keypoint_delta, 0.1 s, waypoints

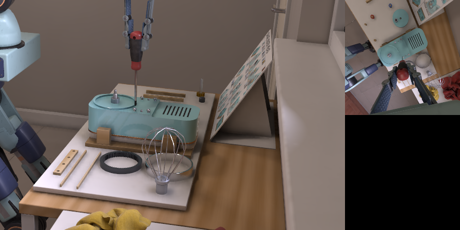R -70 334 1401, -1 100 0, 94 1 -35, 31. Base. Camera 1366, 2 35 93, 100 -6 0

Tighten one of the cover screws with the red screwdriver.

R500500500507500487495499514 B500500500
